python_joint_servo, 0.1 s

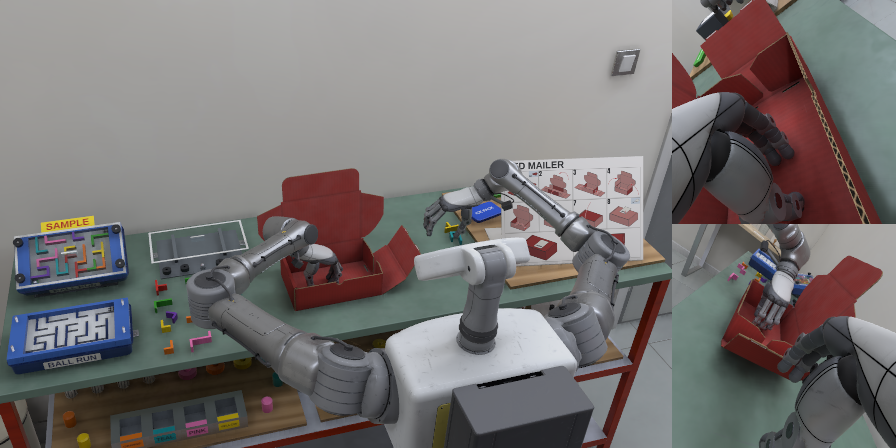R joints 59 56 -36 82 113 -73 -49, 710 -241 127, 5 25 -97, 18 95 26, 65, tips 12 11 134, 25 94 136, 6 91 136, -11 91 131. L joints 72 48 -69 88 103 -53 -33, 700 110 18, 0 0 -100, -19 98 0, 37, tips 14 -25 133, 24 -77 135, 6 -80 135, -11 -82 131. Torso joints 660. Base. Camera -761 495 1274, 79 -23 -57, -27 -96 1
right.servo_j([1.026, 0.975, -0.624, 1.426, 1.977, -1.272, -0.855])
right.gripper.move(0.065)
right.move_thumb(0.012, 0.011, 0.134)
right.move_index(0.025, 0.094, 0.136)
right.move_middle(0.006, 0.091, 0.136)
right.move_ring(-0.011, 0.091, 0.131)
left.servo_j([1.253, 0.842, -1.213, 1.534, 1.802, -0.928, -0.571])
left.gripper.move(0.037)
left.move_thumb(0.014, -0.025, 0.133)
left.move_index(0.024, -0.077, 0.135)
left.move_middle(0.006, -0.080, 0.135)
left.move_ring(-0.011, -0.082, 0.131)
torso.move(0.660)
base.move(0.000, 0.000, 0.000)

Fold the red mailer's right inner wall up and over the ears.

right.servo_j([0.962, 0.938, -0.626, 1.412, 1.957, -1.230, -0.910])
right.gripper.move(0.061)
right.move_thumb(0.012, 0.012, 0.134)
right.move_index(0.025, 0.090, 0.136)
right.move_middle(0.006, 0.089, 0.136)
right.move_ring(-0.011, 0.090, 0.131)
left.servo_j([1.246, 0.839, -1.218, 1.529, 1.800, -0.926, -0.575])
left.gripper.move(0.044)
left.move_thumb(0.013, -0.021, 0.134)
left.move_index(0.025, -0.080, 0.135)
left.move_middle(0.006, -0.081, 0.136)
left.move_ring(-0.011, -0.081, 0.131)
